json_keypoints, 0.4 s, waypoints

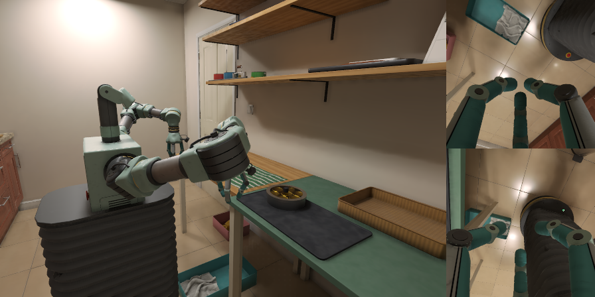R 362 -295 187, 0 0 -100, -97 24 0, 45, tips 0 -31 146, 26 16 147, -27 15 147. L 363 296 180, 0 -1 -100, -49 -87 0, 12, tips 0 14 147, 12 -7 147, -12 -7 147. Base. Camera -50 -933 546, 50 83 -24, 86 -51 1
{"right": {"points": [361.5, -295.4, 307.0, 393.3, -303.1, 187.0, 329.8, -287.2, 187.0], "thumb": [0.0, -30.7, 146.5], "index": [26.5, 15.6, 146.6], "middle": [-26.6, 15.3, 146.7]}, "left": {"points": [363.3, 296.6, 299.9, 355.3, 281.8, 179.9, 371.2, 310.1, 179.8], "thumb": [0.0, 14.2, 146.8], "index": [12.4, -6.9, 147.0], "middle": [-12.2, -7.4, 146.7]}, "base": [0.0, 0.0, 0.000]}

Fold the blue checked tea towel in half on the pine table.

{"right": {"points": [362.1, -296.4, 306.7, 394.1, -303.8, 186.6, 330.0, -287.8, 186.7], "thumb": [0.0, -30.5, 146.4], "index": [26.2, 15.4, 146.5], "middle": [-27.1, 15.0, 146.4]}, "left": {"points": [363.8, 295.7, 299.9, 355.9, 281.4, 180.0, 371.7, 309.2, 179.9], "thumb": [0.0, 13.6, 146.8], "index": [12.1, -6.5, 146.0], "middle": [-11.9, -7.1, 146.7]}, "base": [-32.2, 34.2, 0.000]}
